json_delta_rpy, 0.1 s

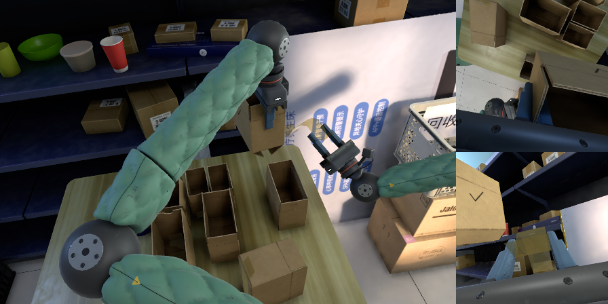R 792 387 326, 60 66 46, 73 -69 3, 48. L 657 530 469, 0 0 -100, 91 42 0, 2. Camera 25 492 979, 70 17 -69, 15 -99 -9

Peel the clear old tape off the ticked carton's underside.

{"right": {"position": {"x": -3.7, "y": -2.3, "z": 0.9}, "rotation": {"roll": -1.3, "pitch": 0.8, "yaw": 1.2}, "grip": 0.34}, "left": {"position": {"x": -3.9, "y": 8.8, "z": -19.7}, "rotation": {"roll": 0.4, "pitch": -0.2, "yaw": -2.1}, "grip": 0.00}}
